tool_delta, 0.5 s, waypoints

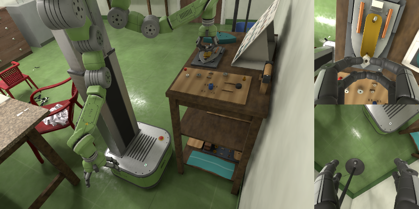R -360 793 432, 0 100 0, 90 0 44, 126, tips 18 -74 147, 18 74 147, -18 74 147, -18 -74 147. L 210 547 1009, 0 100 0, 96 0 -28, 11, tips 18 13 130, 18 -15 130, -18 -6 130, -18 6 130. Base. Camera 1483, -9 67 73, 99 14 0

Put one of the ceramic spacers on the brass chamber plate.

R500500500500500500500t500500500i500500500m500500500r500500500 L500500509501499500489t500492496i500512494m500513492r500487492 B500500500
